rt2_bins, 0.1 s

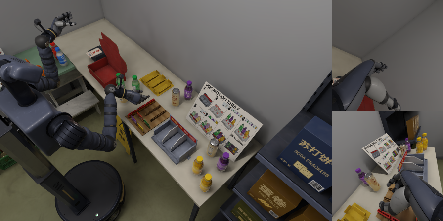R 594 -156 179, 82 -2 -58, -4 -100 -2, 29, tips 15 17 124, 15 77 126, 7 44 74, -10 41 66, -21 39 60. L 547 331 543, 92 -40 5, -40 -92 -1, 96, tips 15 12 123, 21 -106 124, 4 -106 125, -13 -107 122, -28 -104 102. Base. Camera -70 -867 1272, 47 38 -80, 62 -78 -1

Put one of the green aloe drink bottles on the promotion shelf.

0 135 146 131 127 129 134 178 128 128 128 128 128 128 128 128 128 128 128 128 128 128 128 128 128 128 128 128 128 0 128 128 128 128 128 128 128 128 128 128 128 128 128 128 128 128 128 128
